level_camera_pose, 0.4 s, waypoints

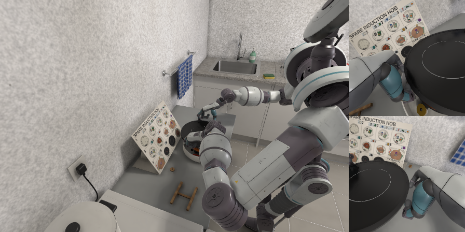R 202 840 1141, -16 92 -35, -93 -1 38, 25, tips 18 28 132, 24 92 135, 8 54 87. L 94 843 877, 1 99 11, 92 4 -39, 27, tips 24 -26 134, 25 -91 135, 8 -54 93. Base. Camera 1702, -2 56 83, 100 4 0
R550710535484592465407499538025t500500500i500500500m500500500 L524711469501599511592504461027t500500500i500500500m500500500 B500500500

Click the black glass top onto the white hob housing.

R548711522484592464407498536024t506500501i500499499 L523711459501600510592503461025t506499499i501502500m500500499
